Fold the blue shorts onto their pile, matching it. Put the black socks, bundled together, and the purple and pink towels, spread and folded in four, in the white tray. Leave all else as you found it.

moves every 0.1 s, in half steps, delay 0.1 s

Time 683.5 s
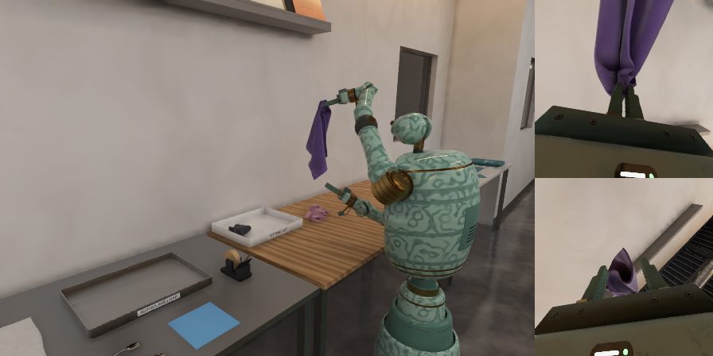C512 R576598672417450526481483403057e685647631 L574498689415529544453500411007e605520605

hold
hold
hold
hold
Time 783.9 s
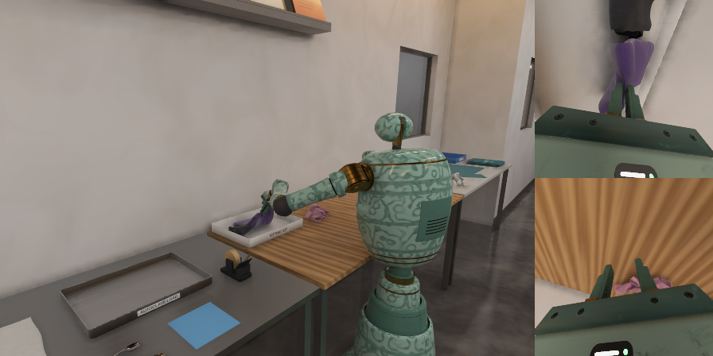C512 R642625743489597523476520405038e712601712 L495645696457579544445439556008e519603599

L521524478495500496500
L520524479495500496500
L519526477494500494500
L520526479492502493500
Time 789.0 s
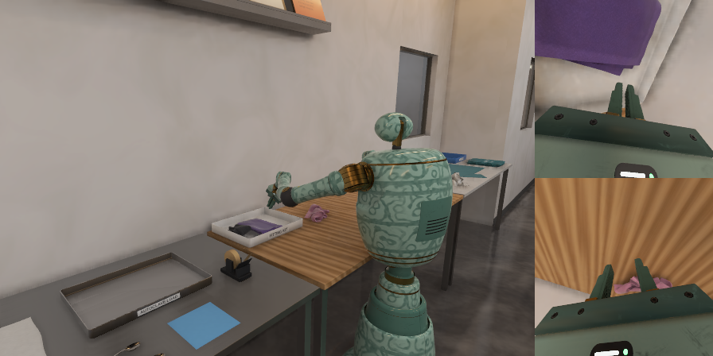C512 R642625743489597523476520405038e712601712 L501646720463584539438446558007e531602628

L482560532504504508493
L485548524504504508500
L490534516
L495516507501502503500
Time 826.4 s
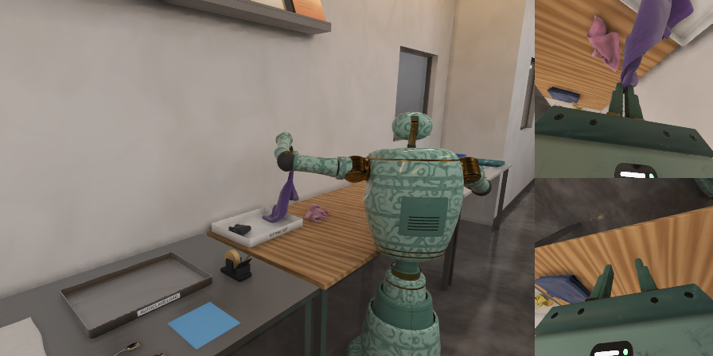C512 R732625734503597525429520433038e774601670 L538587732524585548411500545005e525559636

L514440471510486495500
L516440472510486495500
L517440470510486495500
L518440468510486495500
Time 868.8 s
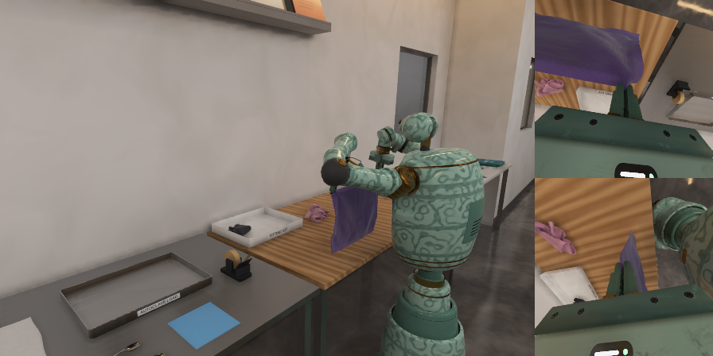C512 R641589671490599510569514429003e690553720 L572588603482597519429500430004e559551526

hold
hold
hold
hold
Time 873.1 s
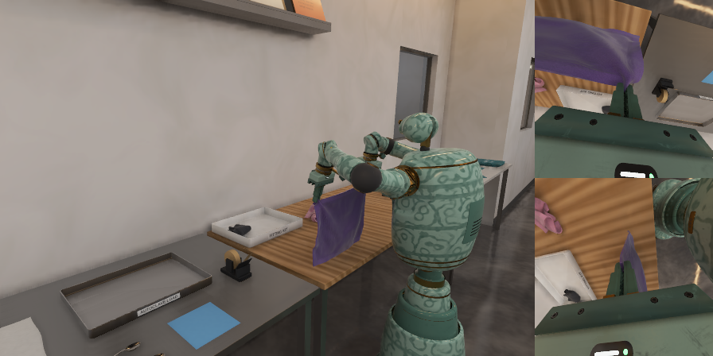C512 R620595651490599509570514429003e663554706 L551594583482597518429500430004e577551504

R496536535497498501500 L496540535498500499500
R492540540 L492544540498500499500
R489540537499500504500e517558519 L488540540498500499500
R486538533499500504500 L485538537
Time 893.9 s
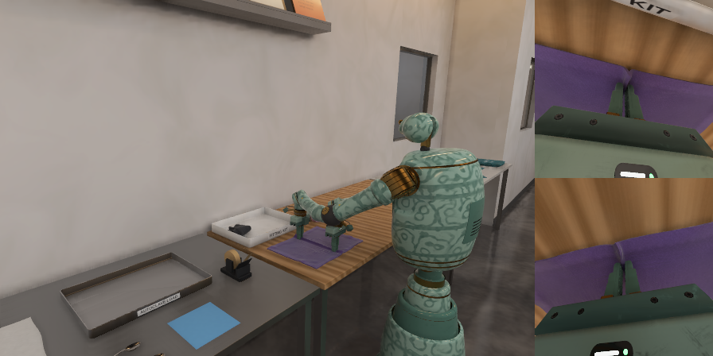C512 R583668629500600500432500427006e646608664 L543668665500600500569500573006e572614599

R503448499 L500448500
R503442499 L500444500
R503444499 L500444500
R501444498 L500444500499498502500
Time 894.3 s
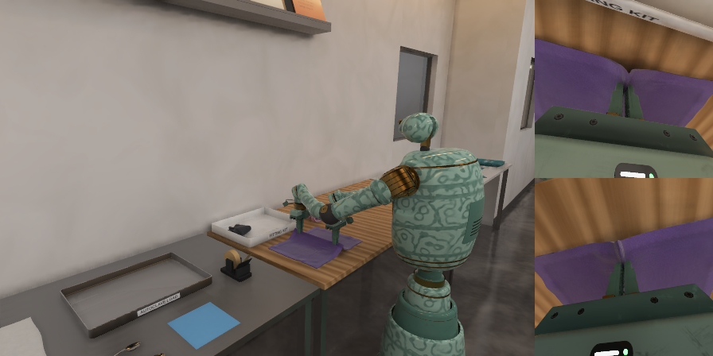C512 R583657629500600500432500427004e644603667 L543657666500600500568500573006e569611599

R501444498 L500442500
R503444499 L500442500500500500500
R503442499 L500442500
R503444499 L500442500
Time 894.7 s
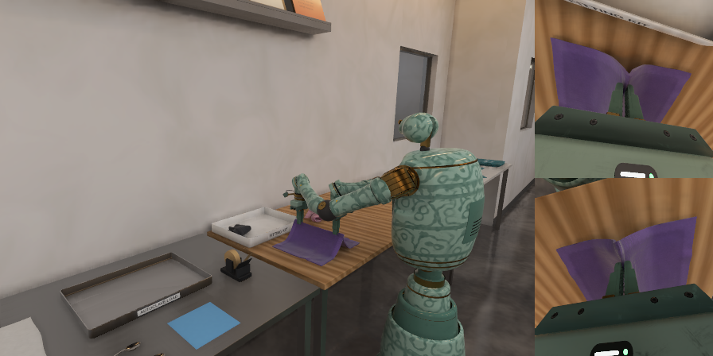C512 R583645629500600500432500427004e642596669 L543645666500600500568500573006e566606599

R501442498 L500440500
R501442498 L500442500e475454498
R503446499 L500444500e470446494
R502446501501496498500 L500444500500496500500e474448495
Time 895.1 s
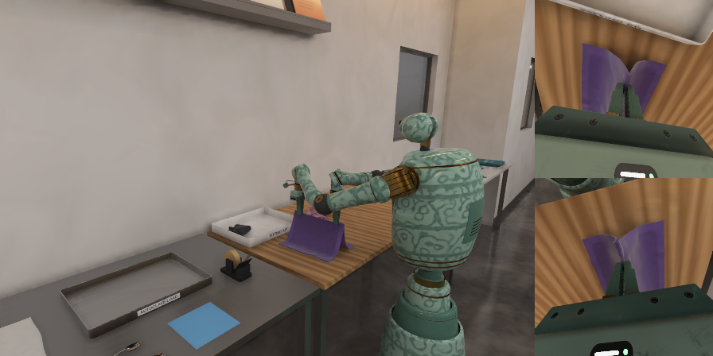C512 R583632629500600500432500427004e640588671 L543632666499600500568500573006e561597599

R501446503501492498500 L498444499501492498500e482454498
R502444511503488497500 L494442500503488497500e484452498
R503442520503482497500 L487440500503482497500e482444496
R503446529503480497500e500446517 L480444502503480497500e487446500
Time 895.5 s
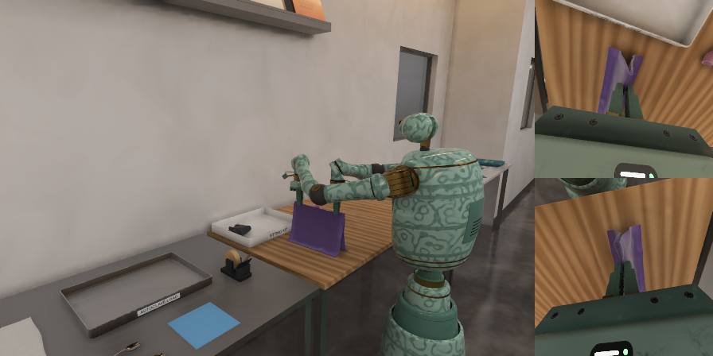C512 R583619631501600502438502422004e639579672 L542620666501600502562498578006e557586598

R503448535503482497500 L474448501503480497500
R501456539503482497500 L475456500505482498500
R501466539504480495500 L477464498504480499500
R499476538506478496500e506472513 L475474498504478499500
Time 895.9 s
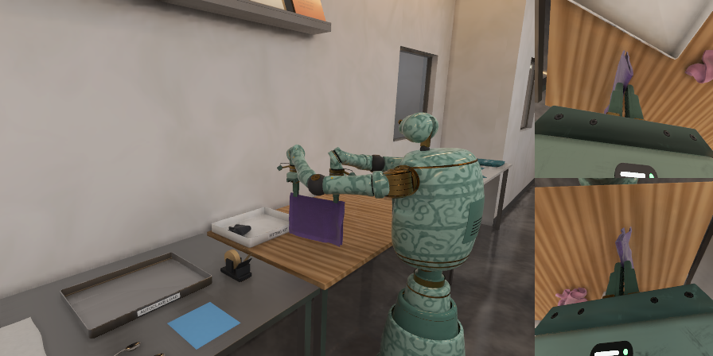C512 R583609639503600504450505414004e640569676 L536609666503600505550495586006e556578599

R499484540507474498500e507478515 L477484500505476498500
R497490544507472498500e510484519 L479490499505474498500
R497492545505474498500e509486518 L479490499506472500500
R496494547505474498500 L478492496506472500500
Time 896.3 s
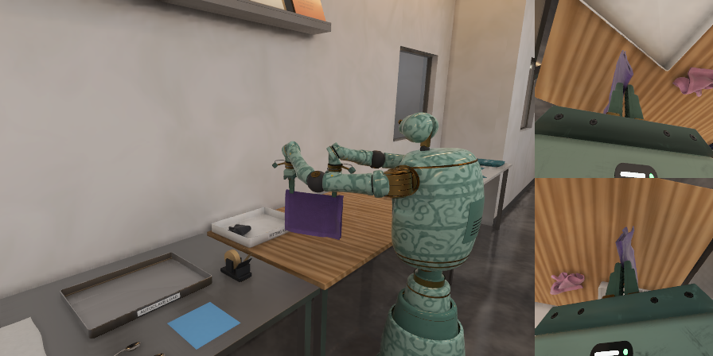C512 R582606648503600509468510406004e641565680 L531606666503600509532491594006e555576598

R495494545507474498500 L480494495507474498500
R493496544507474498500 L482496496506474500500
R490498545507474498500e507496511 L485498495506474500500
R490498545506474500500 L487498495506476500500
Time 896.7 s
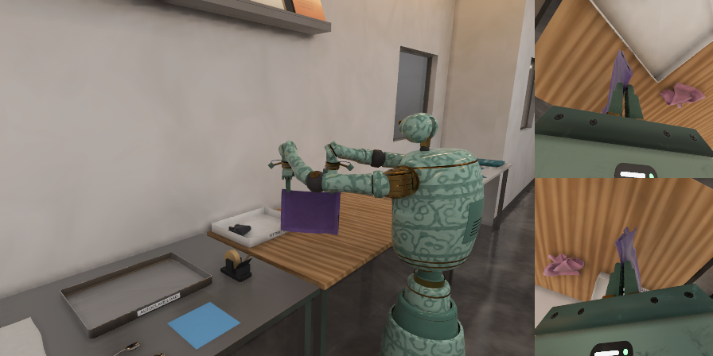C512 R581605658503599514487514402004e643565683 L527605665501599514512486598006e554576595

R488496545506474500500 L487498495506474500500
R488500545506474500500 L489500496506474500495
R487502544506472500500e507504511 L489502496506474500500
R484502545508472501500 L489502496506474500500
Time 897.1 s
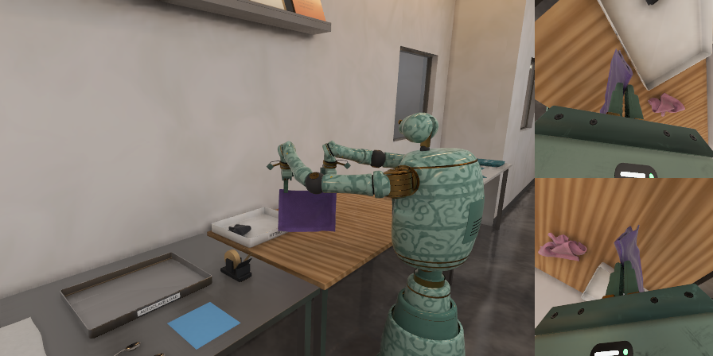C512 R578605669499598519507518402004e644567685 L524605664498598519492481598004e553577592

R484504545508474503500 L493504495506474502500
R483506543506474502500 L495506496506474502500e497518490
R480506544506474502500 L494506498506474500500
R478508543506474502500 L495508496506474502500
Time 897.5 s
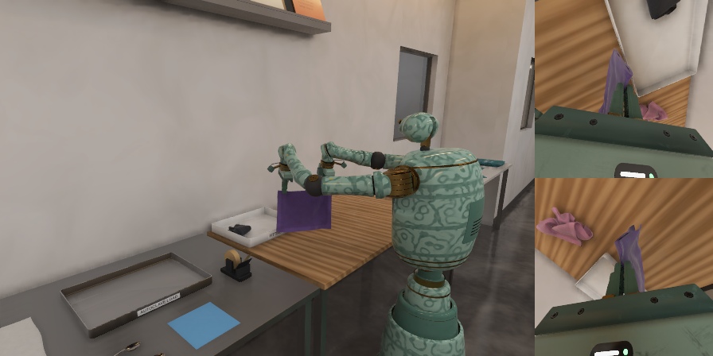C512 R574606679494597522527523406004e644571686 L522607664493597522473477593004e552580589

R479508541508472503500 L497508497506472502500
R479506541508472503500 L499508497506472502500
R476504543507474505500 L499504497506474502500
R475502542505474504500 L498502499506474502500
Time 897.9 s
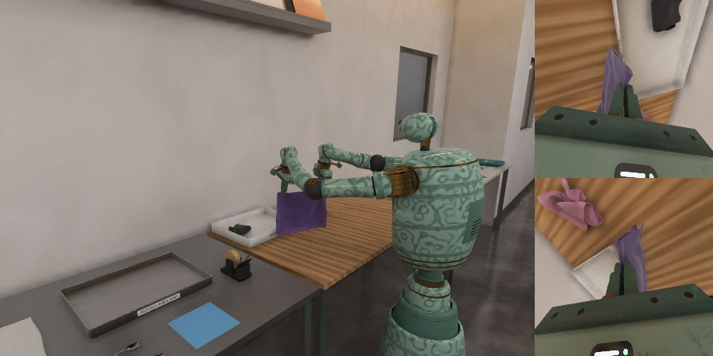C512 R569608689488596525545528415004e645574686 L521608663487596525455472585004e551582586

R473498539505472504500 L502500501505474504500
R471496539507472505500 L503498499505472504500
R474496538507474505500 L503496499503474503500
R479496531505480504500 L504496501503480503500
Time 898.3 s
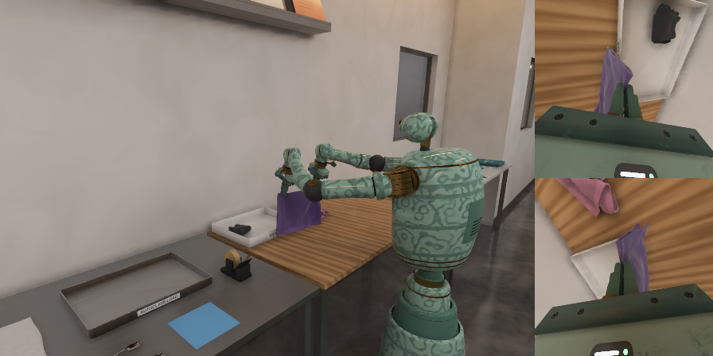C512 R563608698480595526560532427004e644573685 L521609663479595525439468573004e551582585

R484496520503486503500 L504496501504486501500
R493496508501492503500 L502498501
hold
R500498500
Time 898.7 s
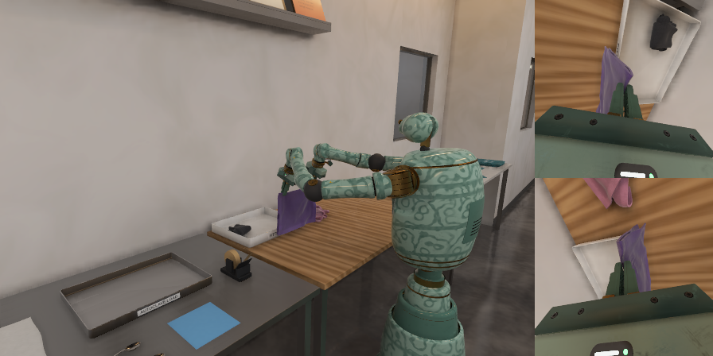C512 R560608702476594525566535433004e644572685 L521608663476594524434466567004e551582585

hold
L501498498500498500500
hold
hold
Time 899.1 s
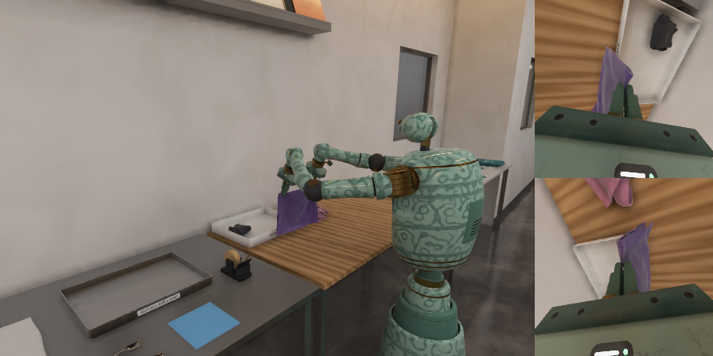C512 R560608702476594525566535433004e644572685 L521608663476594524434466567004e551582585

hold
hold
hold
hold
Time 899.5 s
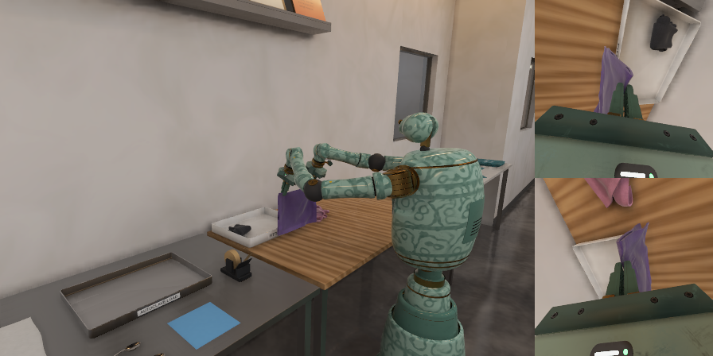C512 R560608702476594525566535433004e644572685 L521608663476594524434466567004e551582585

hold
hold
hold
hold
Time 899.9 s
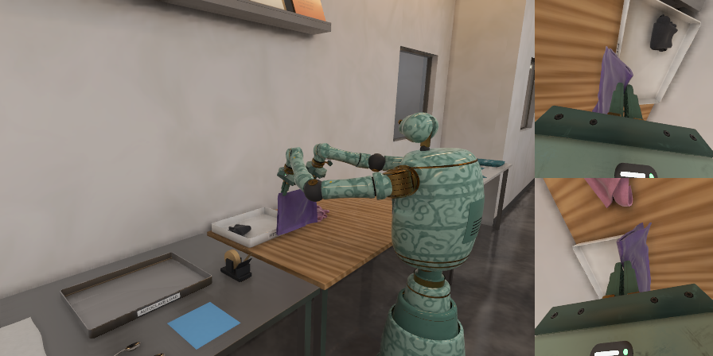C512 R560608702476594525566534433004e644572685 L521608663476594524434466567004e551582585

hold
hold
hold
hold
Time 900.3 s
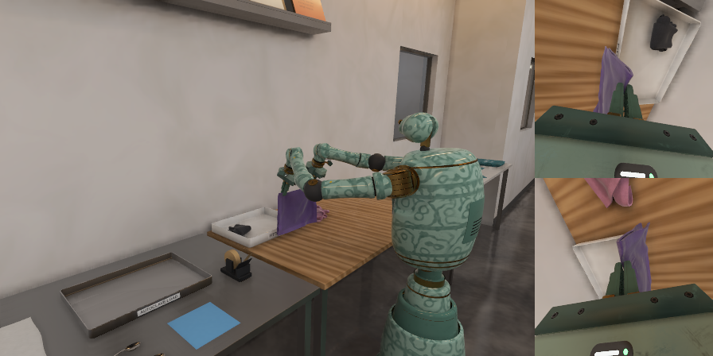C512 R560608702476594525566534433004e644572685 L521608663476594524434466567004e551582585

hold
hold
hold
hold
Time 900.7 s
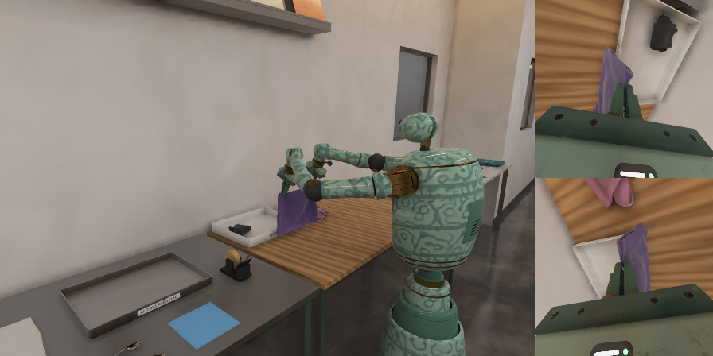C512 R560608702476594525566534433004e644572685 L521608663476594524434466567004e551582585

hold
R503500499 L503500499
R503508497502498501500 L503508499501500503500
R504520495503498503500 L503520497505500504500
R505532493504500506500 L508532494507500505500
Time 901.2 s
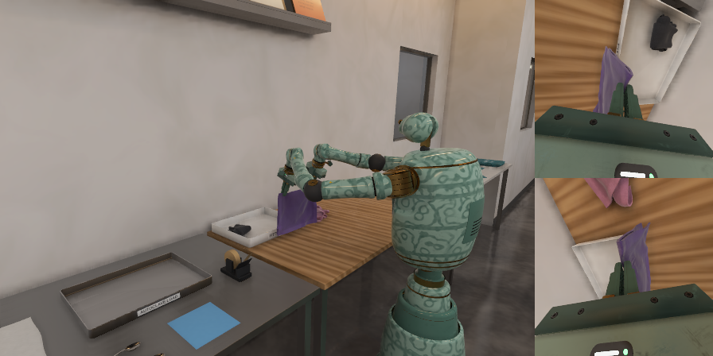C512 R560610702475594526566535434004e645574686 L521610663475594525434465567004e551584583

R510540491506500506500 L512538491506500506500
R514536486506500506500 L513536488506500506500
R517532481504498506500 L516530484506500506500
R523528478502498505500 L523526478507500505500
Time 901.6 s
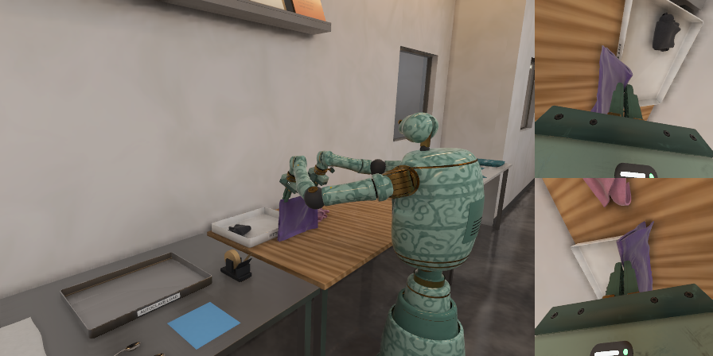C512 R562618699471591530564541435004e649583691 L523618661471591529436459565004e551590576

R528524476505500504500 L526524473505500504500
R530520470505500504500 L530520470505500504500
R531520466503500503500 L533520467505500504500
R533520467505500504500 L533520465505500504500
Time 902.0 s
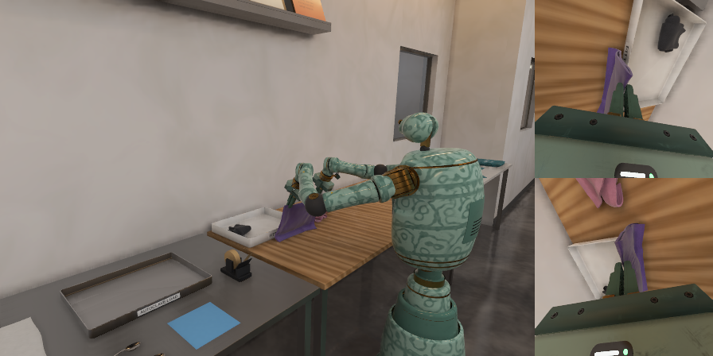C512 R568623693468589532563546437004e654590696 L529623655468589533438454563004e551594566

R532520469505500504500 L532520469505500504500
R532522471505500504500 L530522470505500504500
R529524472505500504500 L528524469504500506500
R527526471503500503500 L527524471504500506500
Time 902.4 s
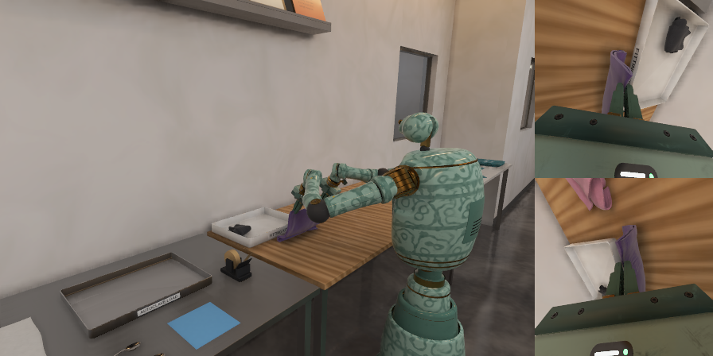C512 R575628686465586536561550439004e658595698 L536628648465586536440449562004e552597557

R526526473504500506500 L526526473505500504500
R526528475505500504500 L526528475505500504500
R526528475505500504500 L526530475505500504500
R526528475505500504500 L526530475505500504500
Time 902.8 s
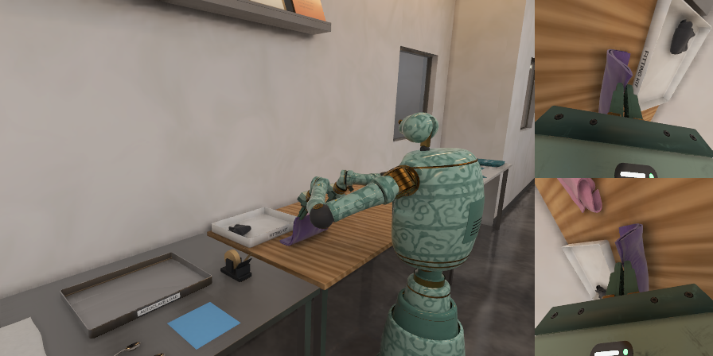C512 R581635680462584539559554440004e662601698 L542635643462584539442445560004e554599549

R526530475504500506500 L526530475504500506500
R524530474504500506500 L526528475504500506500
R524530474505500504500 L526530475505500504500
R526528475505500504500 L524530474505498504500
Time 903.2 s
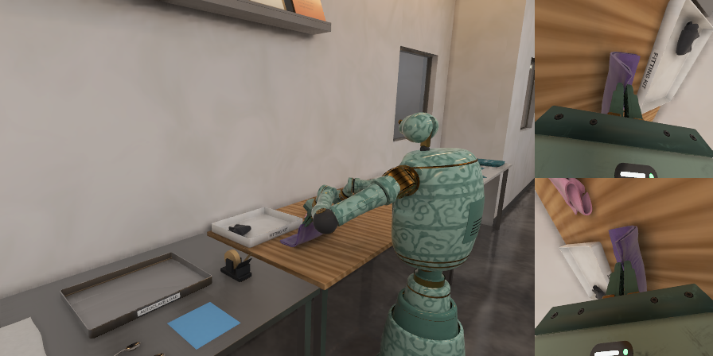C512 R586641675459581542557559442004e665606697 L547641637459581542444441558004e557601542

R526528475507500505500 L524530474504500506500
R525530477507500505500 L526528475504500506500
R524530474504500506500 L526528475507500505500
R524528474504500506500 L526530475507500505500
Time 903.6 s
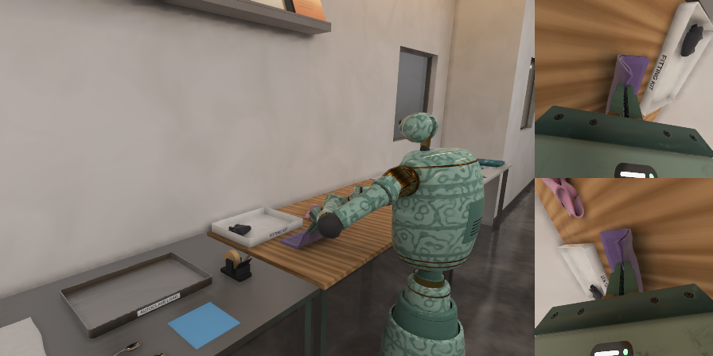C512 R592648669456578545555563445004e667612695 L553648631456578545446437556004e560603536

R526530475505500504500e509518493 L524530474504500506500
R525532477504500506500 L523530476504500506500
R523532476504500506500 L525530477507500505500
R523532476505500504500 L525532477505500504500
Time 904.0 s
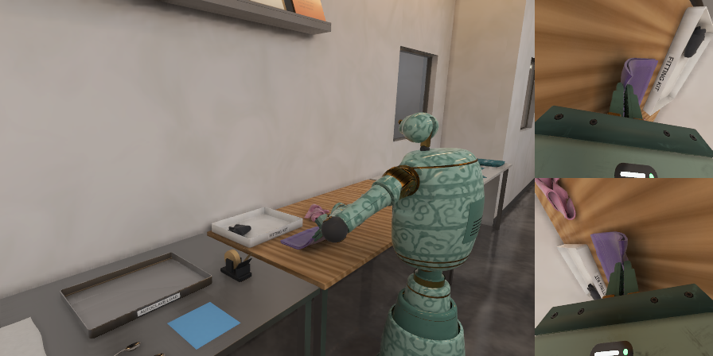C512 R597655664453574547552567447004e669616693 L558655626453574548448433553004e563605531

R523532476505500504500 L523532476502500505500
R523532478 L521534476503500503500
R521532478503500503500 L521532478503498503500
R517526483 L517526483503500503500
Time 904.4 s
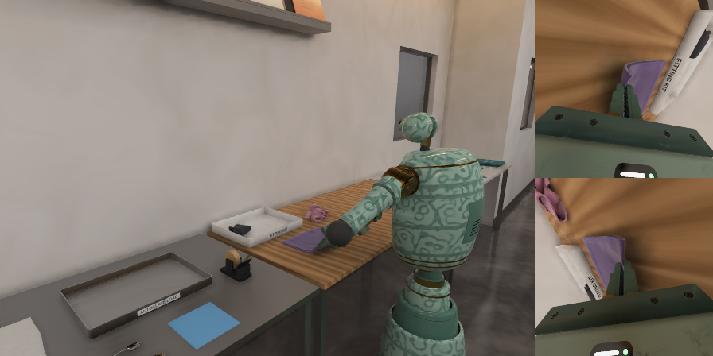C512 R602663659451572550550570449004e672622689 L563663621451572550450430551004e566607527

R512518489 L512518489
R506508496 L506508496
R503502499 L503502499
hold
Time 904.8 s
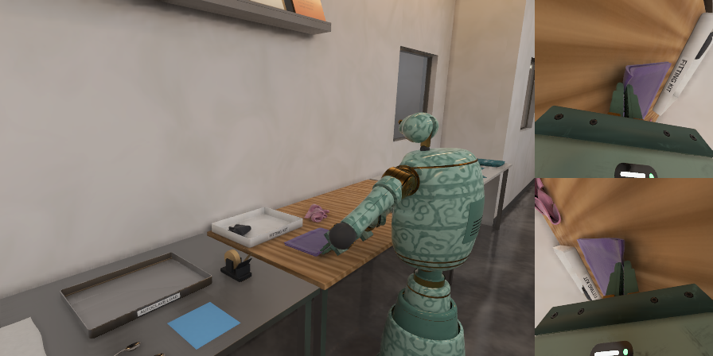C512 R604666657451571550550570449004e673623688 L565666619450571551451429551004e567608526

hold
R500496500502500501516 L501496498500498500516
R500492500502500501517 L499492497501498498517
R501486498498500499500 L501486498497498497500
R503482499495500496500e496494505 L503482497495500496500
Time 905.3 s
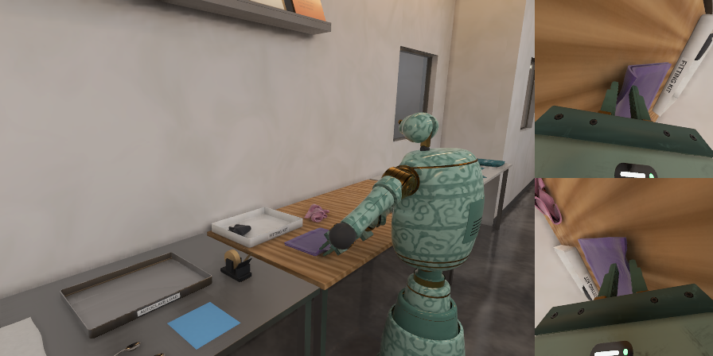C512 R604665657451571550550571450021e673623688 L565665618451571550450430550021e567607526

R503482497494500494500e496494505 L506482496494500494500
R504482495494500494503e499498502 L504482495494500494503
R506480494494500494500 L506480496494500494500
R508480494494500494500 L506480494494500494500
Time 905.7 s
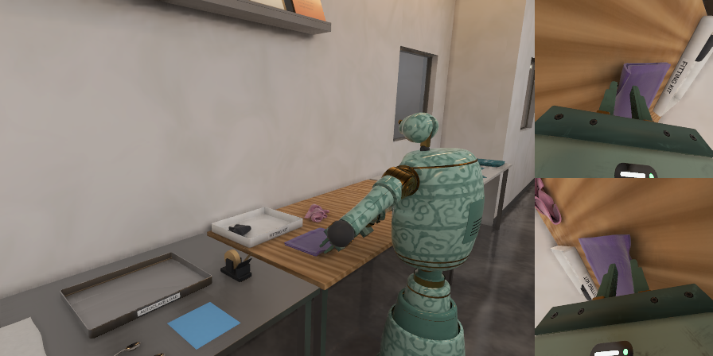C512 R605661656454575547553566447024e672623689 L566661618454576546447435554024e565604526

R506486494495500496500 L506484494495500496500
R504490495497500497500 L506490496497500497500
R503494497
L500498500
